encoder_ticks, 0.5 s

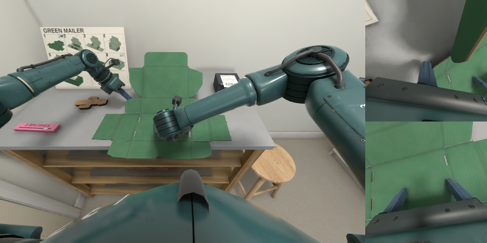R joints 96 2 -114 103 -127 75 -69, 453 58 18, 60 3 -80, 4 -100 0, 100. L joints 83 45 -87 61 108 -70 -24, 611 288 46, 18 -40 -90, -59 -77 23, 0. Torso joints 308. Base. Head 3 47. Camera 107 4 435, 68 4 -73, 5 -100 0
3139,2068,755,3224,602,2904,1260,100,2989,2558,1061,2737,3272,1252,1778,0,308,0,0,2048,2082,2583

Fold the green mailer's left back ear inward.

3124,2067,745,3208,606,2884,1249,100,3051,2630,1029,2961,3175,1227,1836,0,305,0,0,2048,2083,2583
